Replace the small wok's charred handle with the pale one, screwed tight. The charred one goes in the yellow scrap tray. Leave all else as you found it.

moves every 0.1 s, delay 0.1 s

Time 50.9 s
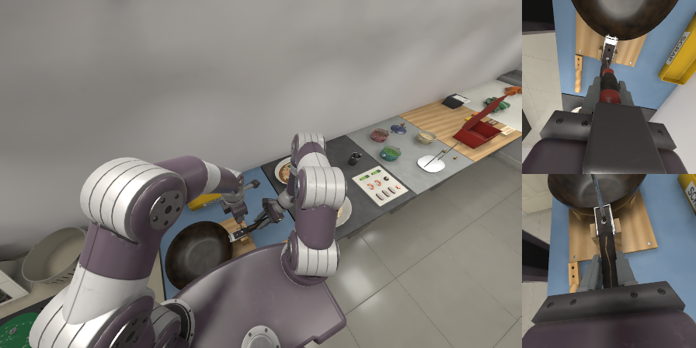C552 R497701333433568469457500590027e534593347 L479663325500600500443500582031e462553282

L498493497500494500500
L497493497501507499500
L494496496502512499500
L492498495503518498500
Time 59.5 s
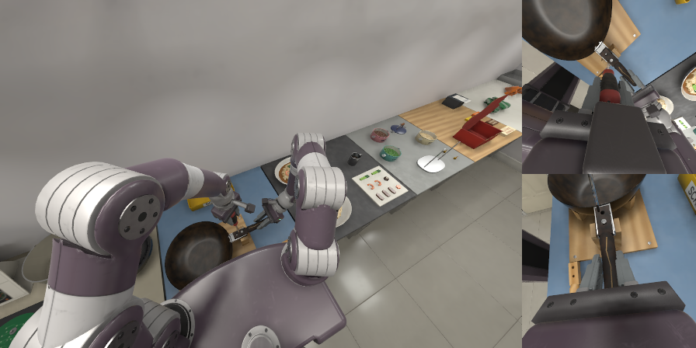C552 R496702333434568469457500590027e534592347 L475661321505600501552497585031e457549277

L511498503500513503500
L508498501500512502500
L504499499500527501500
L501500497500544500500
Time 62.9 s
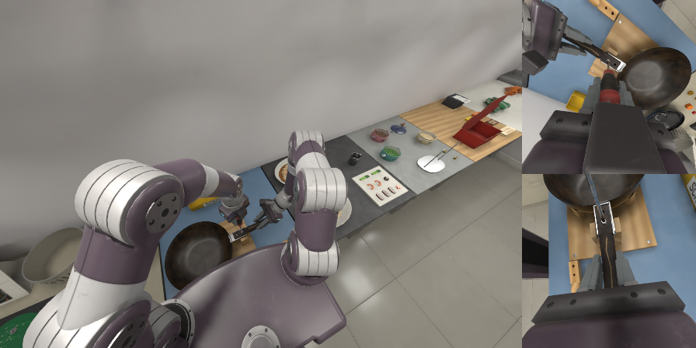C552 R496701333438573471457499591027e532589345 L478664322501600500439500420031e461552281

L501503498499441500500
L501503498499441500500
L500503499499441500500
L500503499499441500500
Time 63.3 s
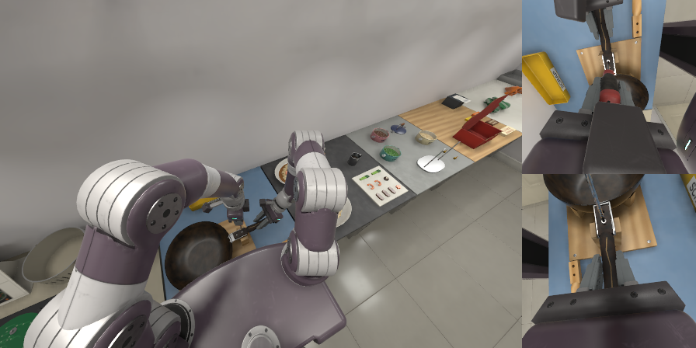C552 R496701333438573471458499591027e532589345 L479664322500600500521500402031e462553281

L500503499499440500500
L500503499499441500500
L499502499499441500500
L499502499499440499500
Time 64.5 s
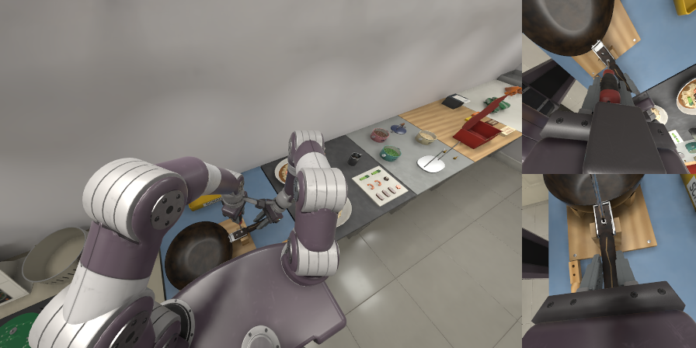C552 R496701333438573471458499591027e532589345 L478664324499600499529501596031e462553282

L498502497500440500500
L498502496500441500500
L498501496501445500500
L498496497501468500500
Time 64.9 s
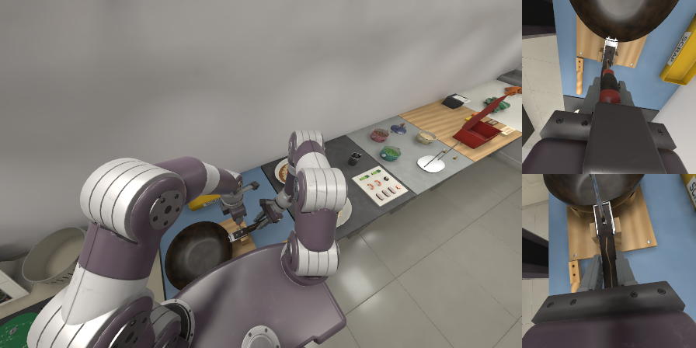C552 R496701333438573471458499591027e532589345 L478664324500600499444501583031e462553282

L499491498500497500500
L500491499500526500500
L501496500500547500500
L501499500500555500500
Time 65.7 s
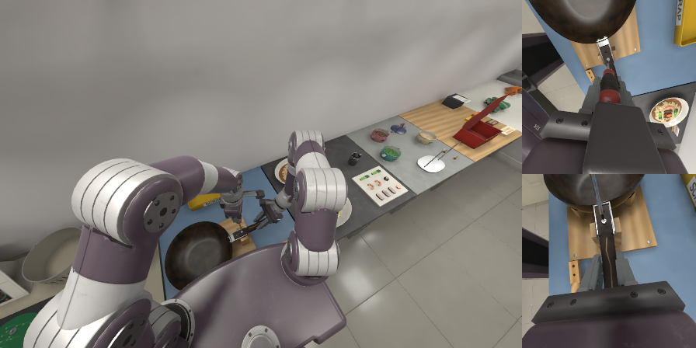C552 R496701333438573471457500590027e532589345 L478662324500600499515501599031e461552281

L502499498500557500500
L501499497500558500500
L501499497500559500500
L500499497500558499500
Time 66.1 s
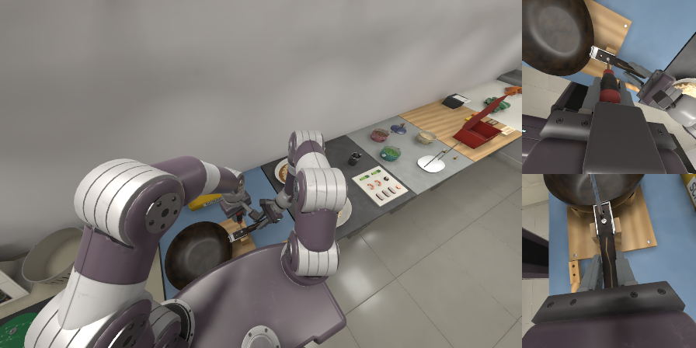C552 R496701333438573471457500590027e532589345 L479662323500600499585501553031e462552281

L500499497500557500500
L500499496500558500500
L500499496500558500500
L499499496500558500500
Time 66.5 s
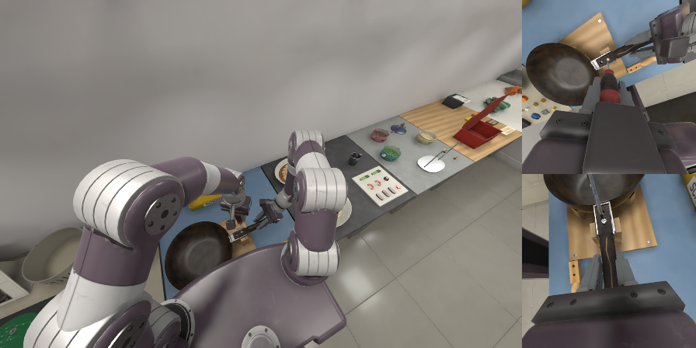C552 R496701333438573471457500590027e532589345 L480662323500600499595500469031e462552280

L498499496501558500500
L498499497501558500500
L497499497500558500500
L497499498500558500500
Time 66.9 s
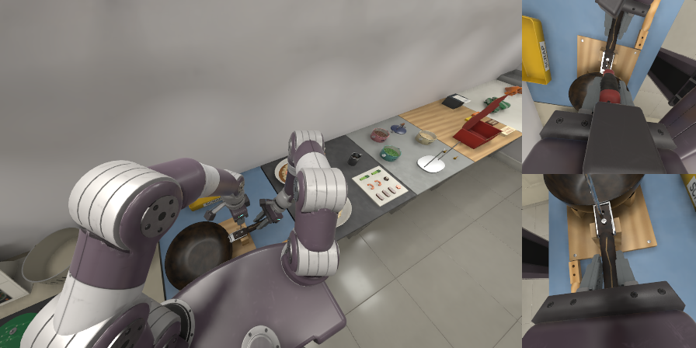C552 R496701333438573471457500590027e532589345 L479662322500600500537500407031e462551279

L497500498500558500500
L497500498500558500500
L497499499500554500500
L498499499501534500500
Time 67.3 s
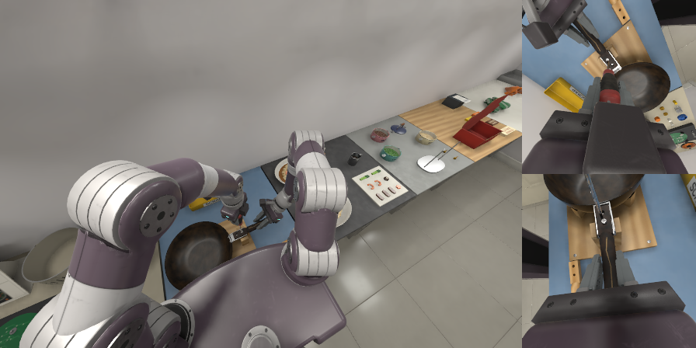C552 R496701333438573471457500590027e532589345 L478662321500600499453499412031e461551280

L499499499501512500500
hold
hold
L500499498500500499500
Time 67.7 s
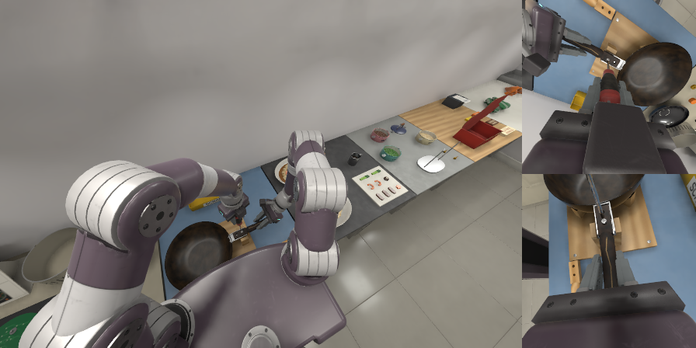C552 R496701333438573471457500590027e532589345 L478662322500600500428500430031e461551279

hold
L499499498500500500500
hold
hold
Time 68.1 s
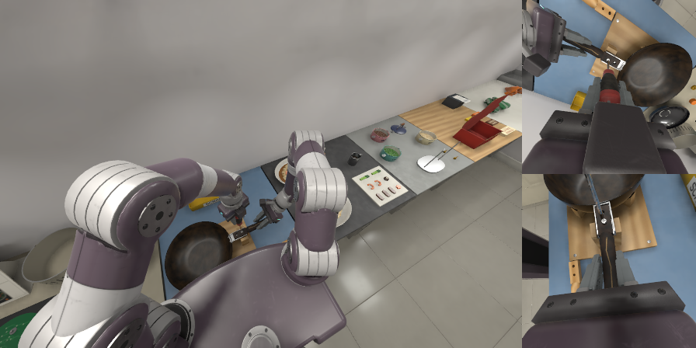C552 R496701333438573471457500590027e532589345 L478662322500600500428500430031e461551279

L500505499
L500511498500496500500
L500508498500476500500
L501503498500454500500
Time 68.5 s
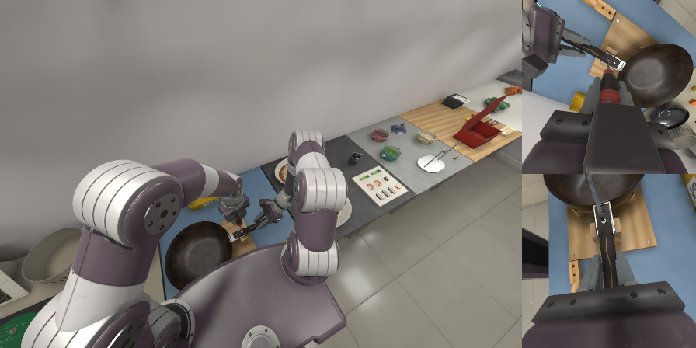C552 R496701333438573471457500590027e532589345 L478664322500600499430500429031e462552281

L501503498500443500500
L501503499500441500500
L501503499499441500500
L501503499499441500500
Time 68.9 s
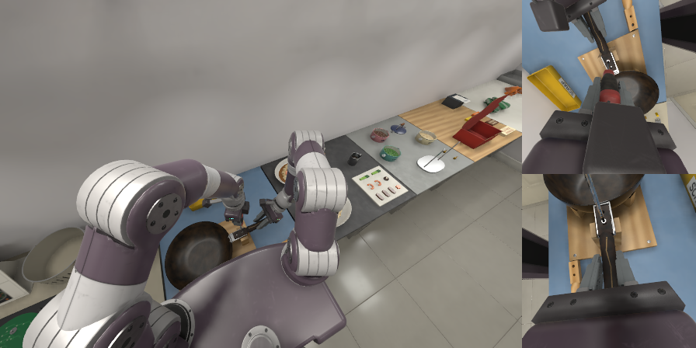C552 R496701333438573471458499591027e532589345 L479664322500600500499500400031e462553281

L500502499500440500500
L499502499499440500500
L499502500499441500500
L499502500499441500500
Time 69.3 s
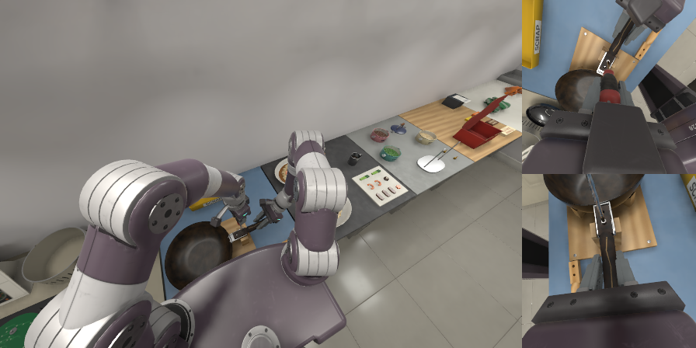C552 R496701333438573471458499591027e532589345 L480664323500600500577500436031e462553281

L499502500500441499500
L498502499500441499500
L498502499500440499500
L498502499499440499500
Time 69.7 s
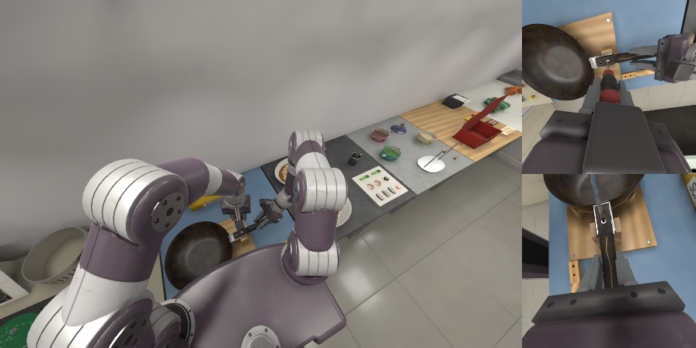C552 R496701333438573471457500590027e532589345 L479664324500600500598500518031e463553282

L498502499499441499500
L497502499500441499500
L497502498500441499500
L497502497500441500500
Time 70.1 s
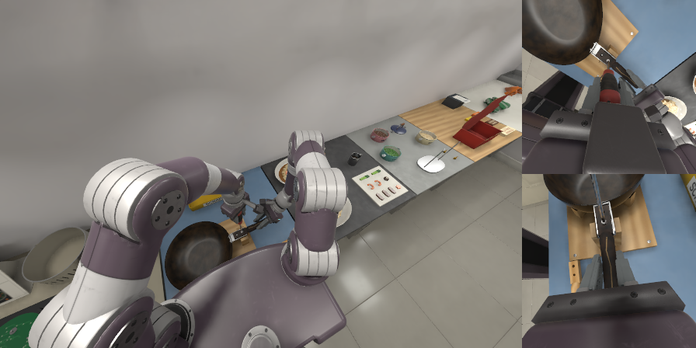C552 R496701333438573471457500591027e532589345 L479664324500600499549501587031e462553282

L497502497500440500500
L497502497500440500500
L498502496500441500500
L498501496501446500500
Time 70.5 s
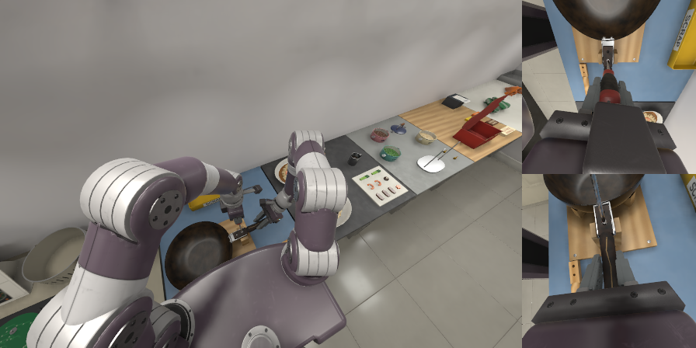C552 R496701333438573471458499591027e532589345 L478664324500600499463501593031e462553282

L498496497501468500500
L498491498500493500500
L497491497501507499500
L495496496502513499500
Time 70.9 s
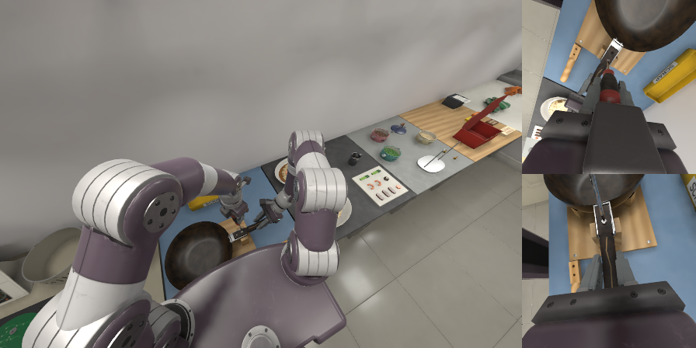C552 R496701333438573471457500590027e532589345 L477663323500600500424500565031e461552281

L491499495502518498500
L488499494503523498500
L486499494504530497500
L485499493505534497500
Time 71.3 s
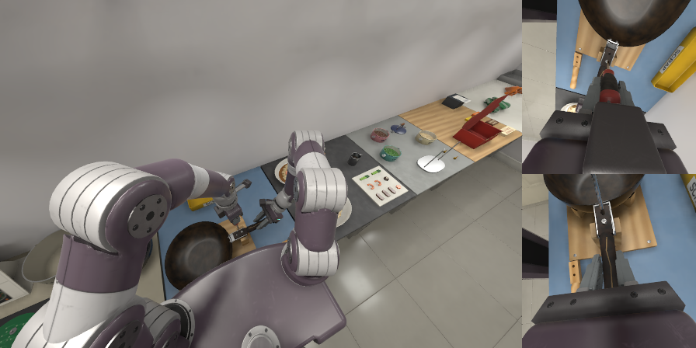C552 R496701333438573471457500590027e532589345 L474662322503600503444500583031e458550278

L484499492505535497500
L485499491505534497500
L487499492504530497500
L489500494504525497500
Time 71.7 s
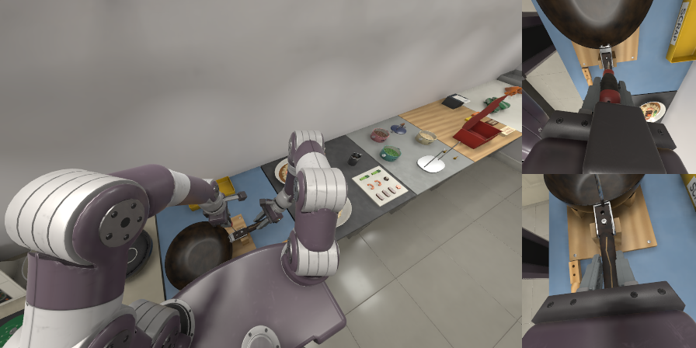C552 R496701333438573471457500590027e532589345 L468662319511599507491494599031e453549274

L493502495503517498500
L495505497501511500500
L497509498500505500500
L499510498
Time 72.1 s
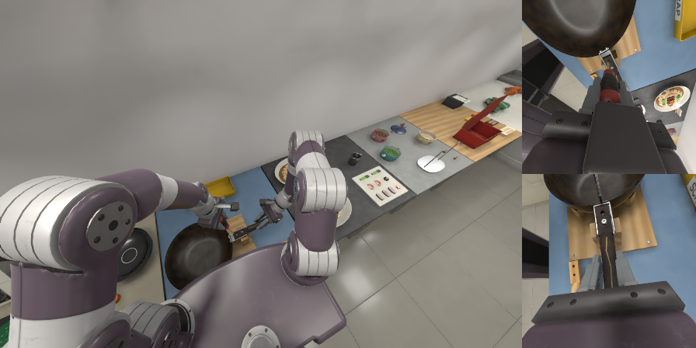C552 R496701333438573471457500590027e532589345 L465663317515599507518490598031e450549273

L500506498
L500501498501501500500
hold
L500500498500500500500
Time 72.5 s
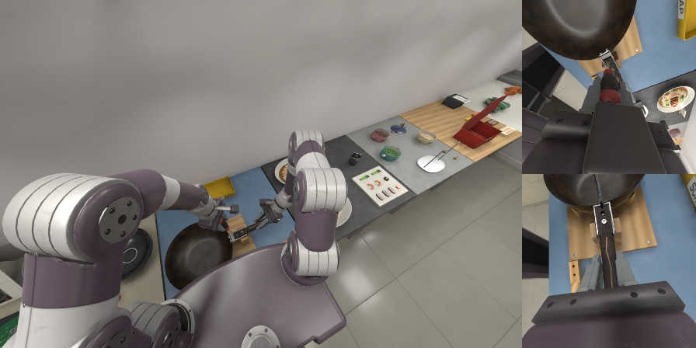C552 R496701333438573471457500590027e532589345 L464666317516599507520490598031e451551275

hold
hold
R499499499500500500519
hold
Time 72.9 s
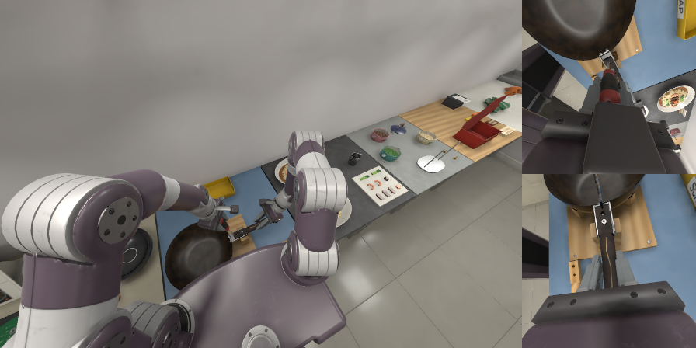C552 R496701333438573471457500590027e532589345 L464666317516599507520490598031e451551275

hold
hold
R499497498 L500501499
R494487496
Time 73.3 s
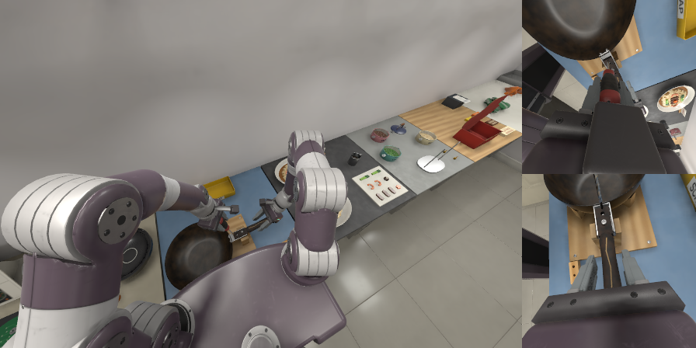C552 R496700333438573471457500590046e532589345 L464666317516599507520490598031e451551275

R487478493500500501488
R477480488499501503500
R469488484497503505485
R469496485497503506500
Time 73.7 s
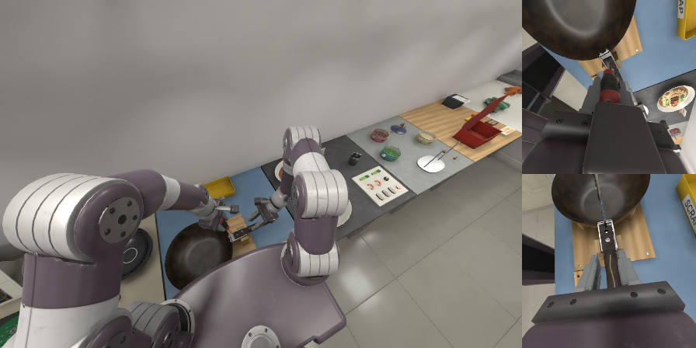C552 R489693330436571471459500591024e527583342 L464666317516599507520490598031e451551276

R474501488497503506500
R485502493
hold
hold
